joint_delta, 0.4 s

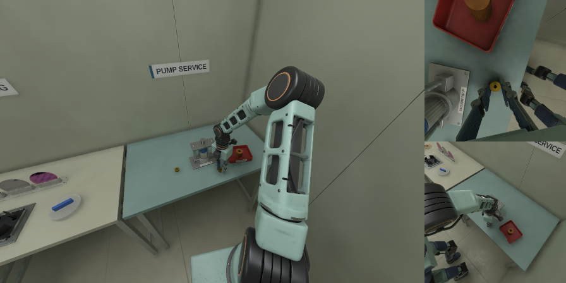R joints 29 44 34 108 -38 40 -102, 501 -26 27, 0 0 -100, -77 -63 1, 27. Torso joints 397. Base. Camera 3 119 691, 74 -14 -66, -19 -98 0

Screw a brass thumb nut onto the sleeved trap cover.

R523482532499506529476473 T499 B500500500
